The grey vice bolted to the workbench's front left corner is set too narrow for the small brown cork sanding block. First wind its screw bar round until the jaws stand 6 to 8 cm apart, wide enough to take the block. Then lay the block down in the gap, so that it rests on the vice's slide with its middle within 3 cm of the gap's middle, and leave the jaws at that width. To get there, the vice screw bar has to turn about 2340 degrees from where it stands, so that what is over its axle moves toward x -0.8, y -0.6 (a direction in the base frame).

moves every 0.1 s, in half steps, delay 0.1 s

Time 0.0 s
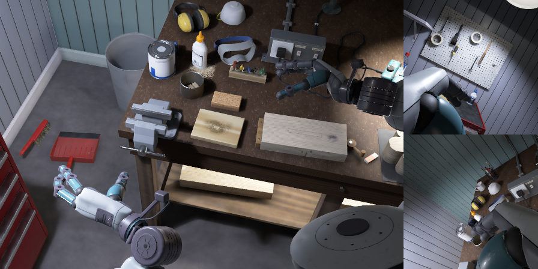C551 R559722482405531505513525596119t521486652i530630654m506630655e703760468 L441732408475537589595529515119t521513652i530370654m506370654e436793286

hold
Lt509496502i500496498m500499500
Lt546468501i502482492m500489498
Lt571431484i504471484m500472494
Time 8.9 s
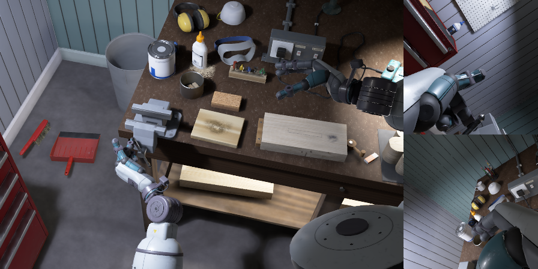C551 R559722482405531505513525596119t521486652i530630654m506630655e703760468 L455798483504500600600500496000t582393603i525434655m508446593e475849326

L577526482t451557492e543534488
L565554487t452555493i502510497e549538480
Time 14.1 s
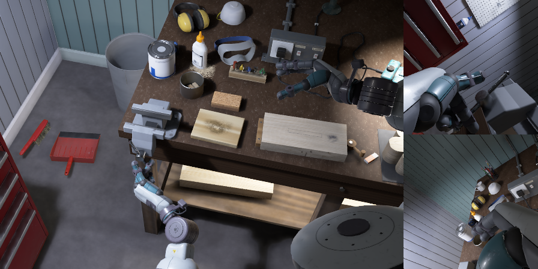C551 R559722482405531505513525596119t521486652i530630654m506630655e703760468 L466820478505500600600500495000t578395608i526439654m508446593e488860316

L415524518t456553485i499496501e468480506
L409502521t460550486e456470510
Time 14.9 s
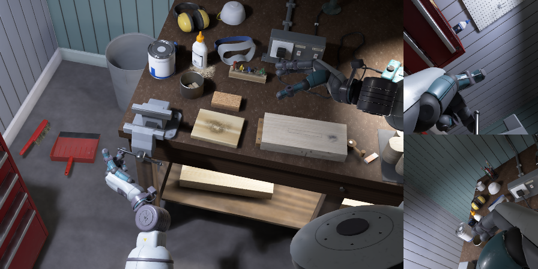C551 R559722482405531505513525596119t521486652i530630654m506630655e703760468 L445807481505500600600500495000t582393603i525437654m508446593e473849319

L559442485t454555493e496496508
L573462482t454555493i500504499e510508505
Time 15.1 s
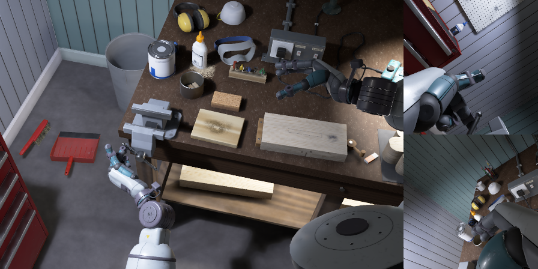C551 R559722482405531505513525596119t521486652i530630654m506630655e703760468 L449801480504500600600500496000t582393603i525434655m508446593e471847320

L579490482t452556492i501508497e526522501
L581516482t453555493e538532492
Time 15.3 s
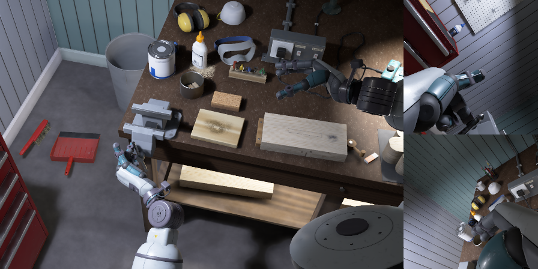C551 R559722482405531505513525596119t521486652i530630654m506630655e703760468 L456798478504500600600500496000t582393603i524430656m508446593e472847321

L571546484t453555493i502512496e545540484
L555568487t453555493e549540476
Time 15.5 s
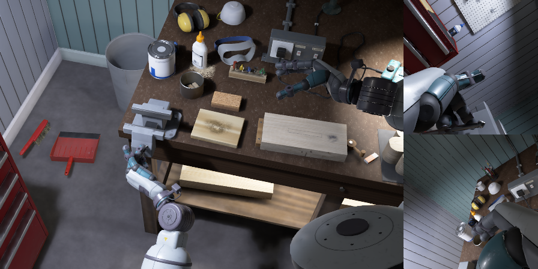C551 R559722482405531505513525596119t521486652i530630654m506630655e703760468 L464799476504500600600500496000t582393603i524432656m508446593e475850321

L530586494t453555493i502511497e545538470
L506592502t451557492i501509497e537530472
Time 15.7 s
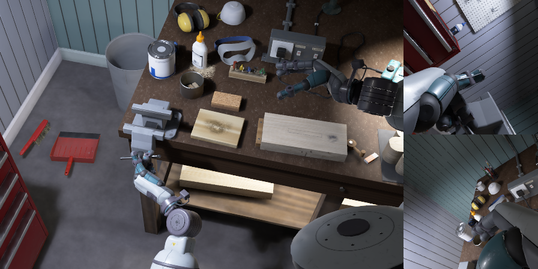C551 R559722482405531505513525596119t521486652i530630654m506630655e703760468 L469807475504499600600501496000t582393603i526436655m508446593e482855317

L481594511t451557492i501509497e525520477
L461584514t452556492e519514483
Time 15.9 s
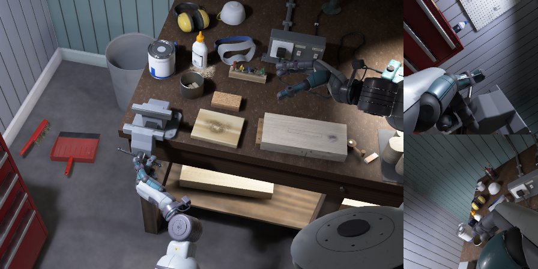C551 R559722482405531505513525596119t521486652i530630654m506630655e703760468 L468813475505500600600501495000t582393603i526441653m508446593e483857316

L437564517t452555493i500501500e524516497
L423544520t452555493i500501500e514508507
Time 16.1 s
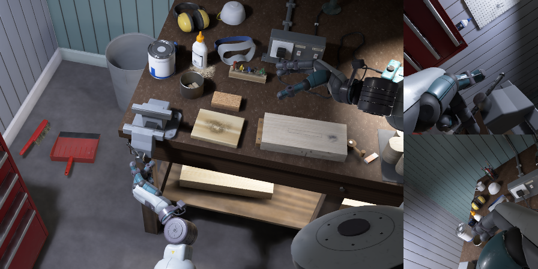C551 R560722482405531505513524596119t521486652i530630654m506630655e703760468 L462821477505500600600501495000t582393603i527447651m508446593e487859314

L415518520t452555493i501500500e485488513
L413488520t450557492e457470516
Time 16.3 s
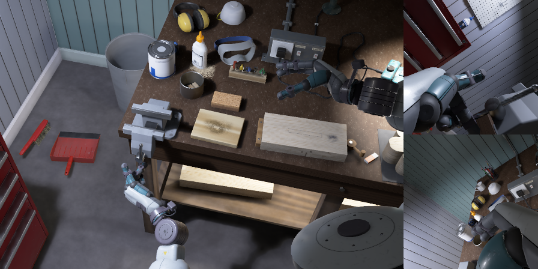C551 R560722482405531505513525596119t521486652i530630654m506630655e703759468 L454823478505500600600500495000t582393603i527448650m508446593e486859315

L427456516t450557492i500499500e443458517
L448430509t452555493e441454515
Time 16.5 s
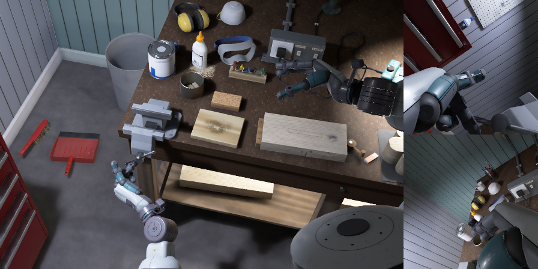C551 R559722482405531505513525596119t521486652i530630654m506630655e703760468 L448821479505500600600500495000t582393603i528449650m508446593e484857316

L478414501t452555493e447456513
L502414496t452555493e459464512
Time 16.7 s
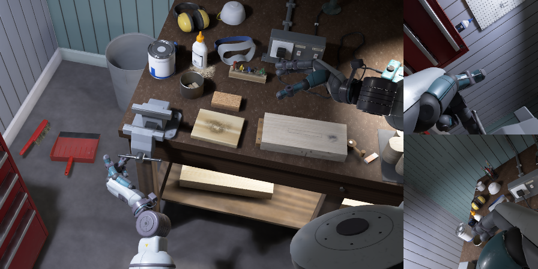C551 R559722482405531505513525596119t521486652i530630654m506630655e703759468 L444814480505500600600500495000t582393603i527448650m508446593e478853317

Re496506504 L528420493t450557492i500501500e473476511
L547432488t450557492i501502500e487488511
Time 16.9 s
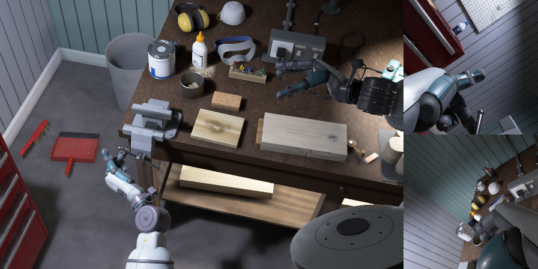C551 R559722482405531505513525596119t521486652i530630654m506630655e703760468 L446804479505500600600500495000t582393603i527444652m508446593e473848319

L567452485t452555493e504504508
L579476482t452555493e520516503
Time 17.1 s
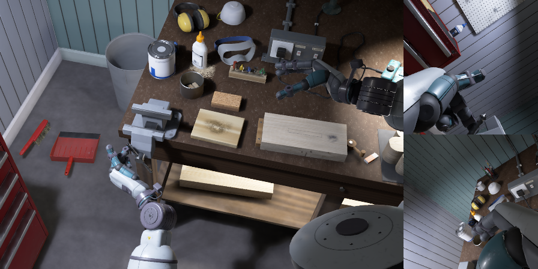C551 R559723482405531505513525596119t521486652i530630654m506630655e703760468 L450799478504500600600500496000t582393603i527440654m508446593e472848319

L583506480t451556492e534528494
L577530482t450557492i501511495e543536488
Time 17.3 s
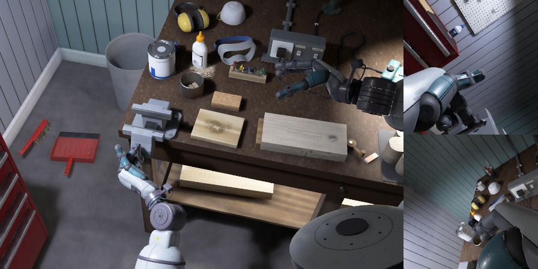C551 R559722482405531505513525596119t521486652i530630654m506630655e703760468 L458798476504500600600500496000t582393603i527437655m508446593e474849320

L561556487t450557492i501512495e549540480
L544574492t451555493i501512495e549538474
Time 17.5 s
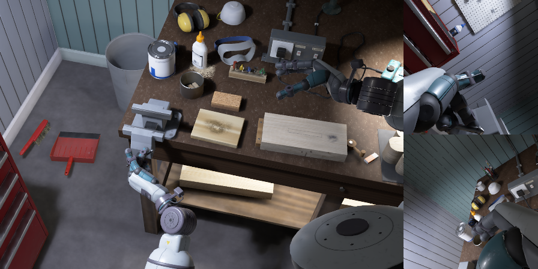C551 R559722482405531505513525596119t521486652i530630654m506630655e703760468 L465801475504500600600500496000t582393604i527437655m508446593e478852319

L518586497t452556489i500512495e541532470
L494594506t459552487e533526474
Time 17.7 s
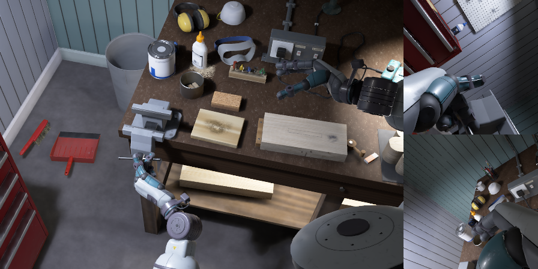C551 R559722482405531505513525596119t521486652i530630654m506630655e703760468 L469807474504500600600501496000t575396611i528438654m508446593e482856317

L469588512t461551485i500511496e519516479
L447576515t459552486i499504499e507506488
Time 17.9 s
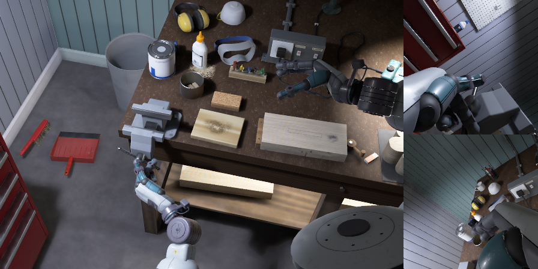C551 R559722482405531505513525596119t521486652i530630654m506630655e703760468 L467815474505500600600501495000t579394607i527446651m508446593e486858314

L429554518t456554491i499503499e490494499
L417534520t454555493e493494510
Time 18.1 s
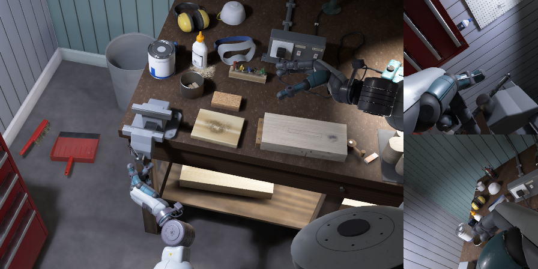C551 R560722482405531505513524596119t521486652i530630654m506630655e703760468 L460822475505500600600501495000t582393603i528450650m508446593e486859313

L411502522t454554494e487490519
L419478518t454554494i498498501e471478519
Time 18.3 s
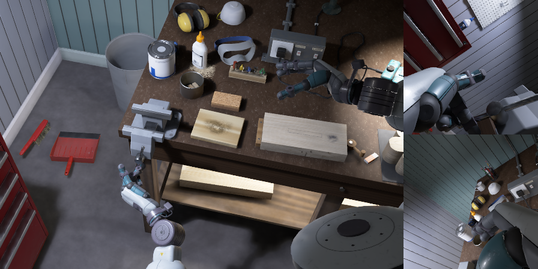C551 R560722482405531505513525596119t521486652i530630654m506630655e703760468 L454823477505500600600501495000t582393603i528452649m508446593e485858313

L443466513t452556492e463472516
L466470506t452556492i499499500e468476510
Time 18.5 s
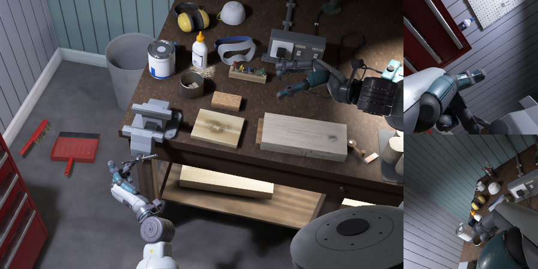C551 R559722482405531505513525596119t521486652i530630654m506630655e703760468 L446820478505500600600500495000t582393603i527448650m508446593e483857315

L486484503t453555493i500502499
Lt453555493
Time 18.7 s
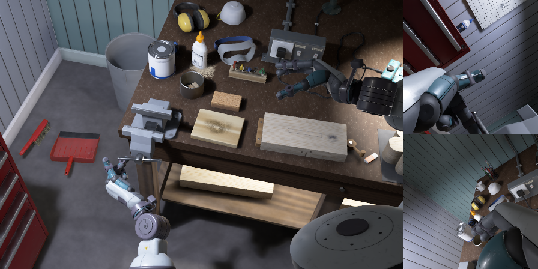C551 R559722482405531505513525596119t521486652i530630654m506630655e703760468 L444817479505500600600500495000t582393603i527446651m508446593e480854316

Lt453555493i500503499
Lt451557492
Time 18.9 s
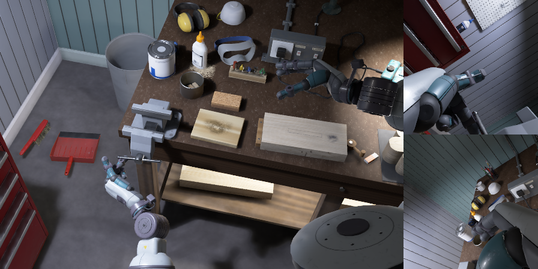C551 R559722482405531505513525596119t521486652i530630654m506630655e703760468 L443817479505500600600500495000t582393603i527444652m508446593e479854317

Lt453555492i501505498
Lt452555493i499496501
L502502500t453555492i498491503
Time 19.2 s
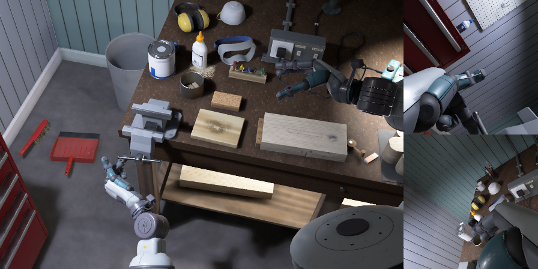C551 R559722482405531505513525596119t521486652i530630654m506630655e703760468 L443817479505500600600500495000t582393603i527444652m508446593e479854317

L502504500t452555493i498489504
Lt452555493i498489503
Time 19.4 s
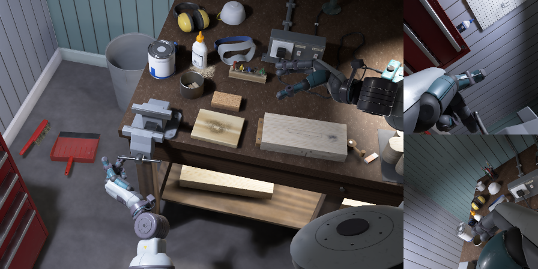C551 R559722482405531505513525596119t521486652i530630654m506630655e703760468 L444817479505500600600500495000t582393603i525436654m508446593e479854316

Lt451557492i500500501
Lt452555493
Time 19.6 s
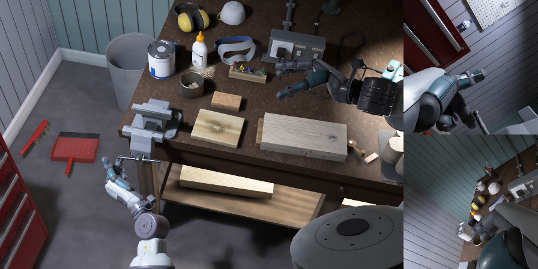C551 R559722482405531505513525596119t521486652i530630654m506630655e703760468 L444817479505500600600500495000t582393603i524429657m508446593e479854316

Lt452555493i501504499
R500498500 Lt452556492
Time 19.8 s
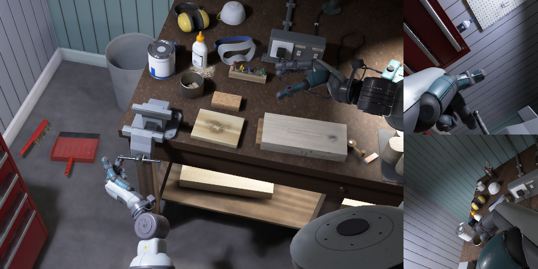C551 R559722482405531505513525596119t521486652i530630654m506630655e703760468 L444817479505500600600500495000t582393603i525432656m508446593e479854316

R500494500e498498502 L500502500t452555493e504496498
R500486500e496494502 Lt450557492e508492498
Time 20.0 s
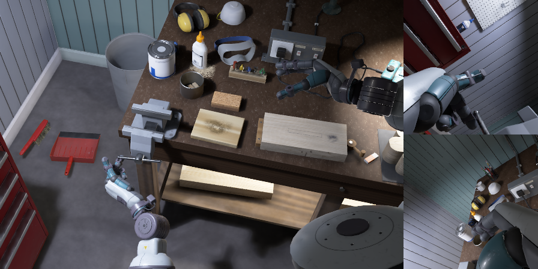C551 R559722482405531505513525596119t521486652i530630654m506630655e703760468 L444817479505500600600500495000t582393603i525431656m508446593e479854316

R500480498e494490504 Lt450557492e512488497
R502474498e492488506 Lt455554491i500505499e516484495
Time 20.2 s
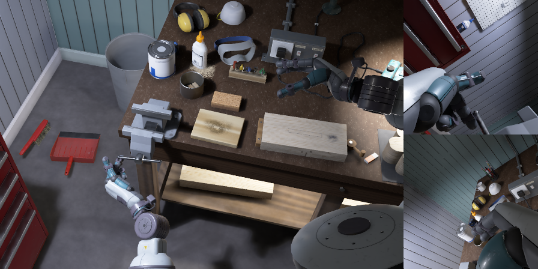C551 R559720482405531505513525596119t521486652i530630654m506630655e702760468 L444817479505500600600500495000t577395609i525431656m508446593e480853316

R500470500e490486506 L500502500t460552486e518480495
R500466500e488482507 Lt460552487i500505499e520478495
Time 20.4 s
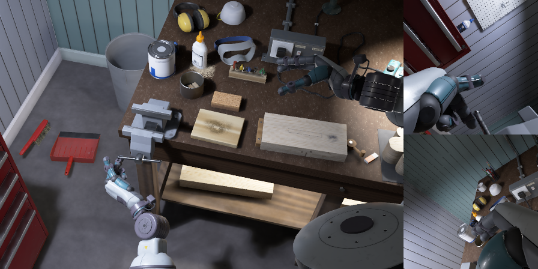C551 R560717482405531505513525596119t521486652i530630654m506630655e701758469 L443817479505500600600500495000t578394607i524430656m508446593e481852316

R500464500e488480507 Lt456554492i499503499e524476497
R500460500e486476507 Lt453556491e526474497
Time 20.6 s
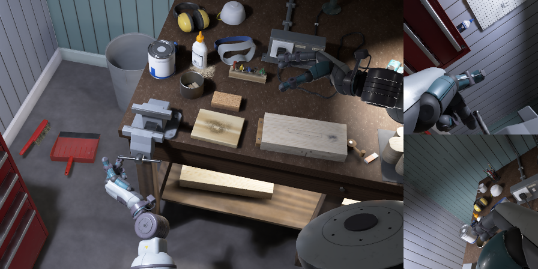C551 R560714482405531505513525596119t521486652i530630654m506630655e700756470 L444817479505500600600500495000t581393604i524431656m508446593e483849316

R500456500e486474507 Lt453557492i500503499e526472497
R500454500e484474509 Lt454555493e526472497
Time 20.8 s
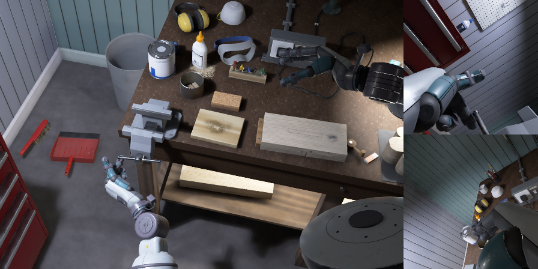C551 R560709482405531505513525596119t521486652i530630654m506630655e699754470 L444817479505500600600500495000t581393604i524431656m508446593e486846315

R500456500e486474507 Lt454555493e528472499
R498456500e486472507 Lt453556492i499499500e528472499
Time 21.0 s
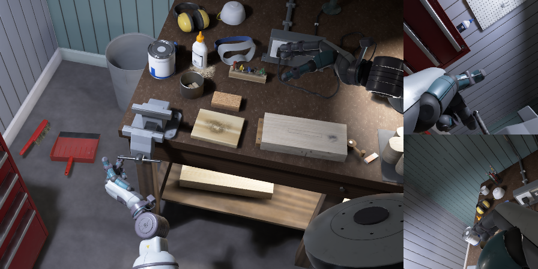C551 R560703482405531505513525596119t521486652i530630654m506630655e696750472 L444817479505500600600500495000t581393604i524432656m508446593e490842315

R498458500e488472505 Lt452557492e528472501
R500460500e488474505 Lt452557491e528474501
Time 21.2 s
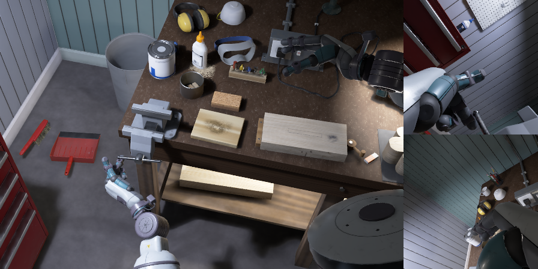C551 R560700482405531505513525596119t521486652i530630654m506630655e696748472 L444817479505500600600500495000t581393604i524431656m508446593e491841315

R500464500e488478505 Lt453555493i500503499e526476503
R500466500e488480505 Lt451557492e524478501
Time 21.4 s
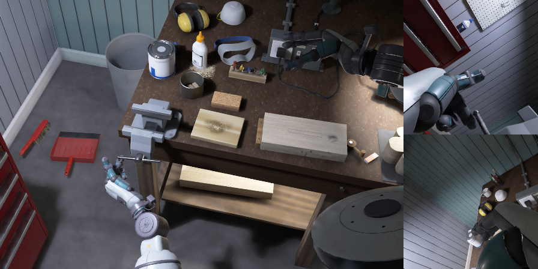C551 R560696482405531505513525596119t521486652i530630654m506630655e694745473 L444817479505500600600500495000t581393604i524431656m508446593e494838315

R498472500e490484504 L500498500t453555493i500502499e520480503
R498478500e490488502 Lt454555490i499498499e518484501
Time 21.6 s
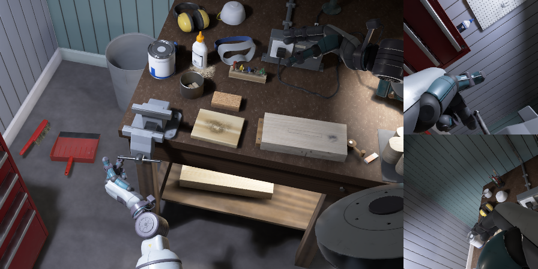C551 R560693482405531505513525596119t521486652i530630654m506630655e693743473 L443817479505500600600500495000t577395608i524432656m508446593e496835315

R500484502 L500498500t458553485
R500488502e490500504 Lt461551486i499502499e508492502
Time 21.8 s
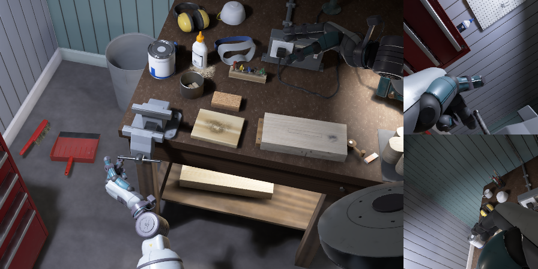C551 R559690482405531505513525596119t521486652i530630654m506630655e692741474 L444817479505500600600500495000t575396611i524430656m508446593e499833316

Re490506504 Lt460553484i499503498
Lt459553487
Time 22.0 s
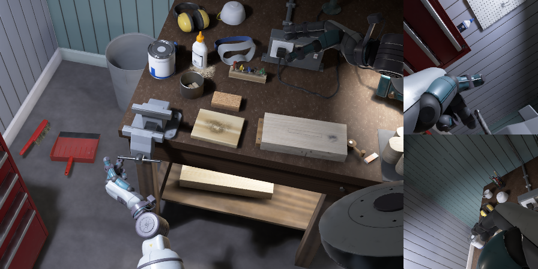C551 R559690482405531505513525596119t521486652i530630654m506630655e691742474 L444817479505500600600500495000t579394607i524431656m508446593e499833316

R500502500 Lt457553492i498499499
Lt456554494i498499499
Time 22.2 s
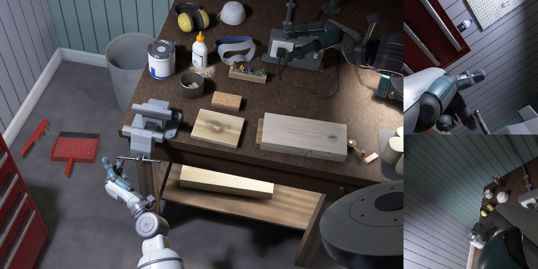C551 R559690482405531505513525596119t521486652i530630654m506630655e690742474 L444817479505500600600500495000t581393604i524432656m508446593e500833316

L500496500t455554494
R498502502 L500498498t454556492i498499499
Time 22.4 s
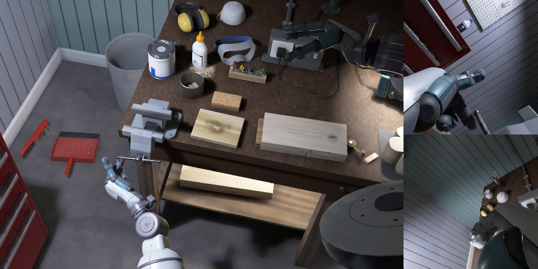C551 R559690482405531505513525596119t521486652i530630654m506630655e690742474 L444817479505500600600500495000t581393604i524432656m508446593e500833316

R495506512506494496500 L498498490t453556492
R489514525512488491500 L497498478t455555493i499499499e507508484
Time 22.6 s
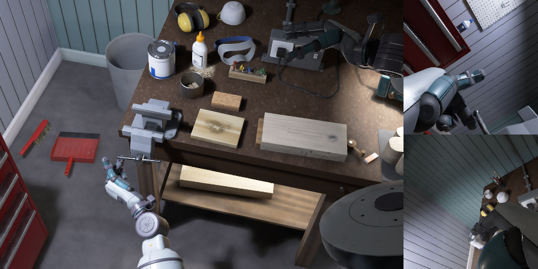C551 R559690482405531505513524596119t521486652i530630654m506630655e690742474 L444817479505500600600500495000t581393604i524432656m508446593e500833316

R486522539517482485500 L494496460t454555493e520514469
R481532551519478483500 L495496446t454555493i499499500e528518459
